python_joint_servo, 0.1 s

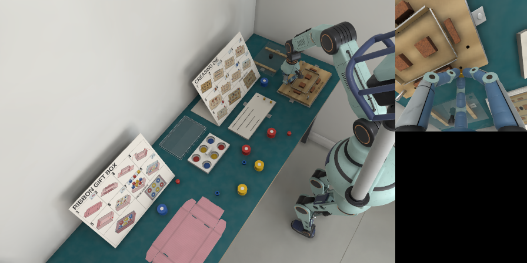R joints 31 45 91 6 39 -67, 460 -286 50, 0 0 -100, 85 53 0, 7, tips 0 -11 146, 10 6 146, -10 5 146. Torso joints 292. Base. Camera 52 911 1443, 38 -39 -84, -80 -59 -8
arm.servo_j([0.537, 0.780, 1.587, 0.097, 0.673, -1.173])
arm.gripper.move(0.007)
arm.move_thumb(0.000, -0.011, 0.146)
arm.move_index(0.010, 0.006, 0.146)
arm.move_middle(-0.010, 0.005, 0.146)
torso.move(0.292)
base.move(0.000, 0.000, 0.000)

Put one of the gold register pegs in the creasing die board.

arm.servo_j([0.536, 0.784, 1.587, 0.097, 0.669, -1.174])
arm.gripper.move(0.000)
arm.move_thumb(0.000, -0.003, 0.142)
arm.move_index(-0.001, -0.001, 0.140)
arm.move_middle(0.000, 0.000, 0.140)
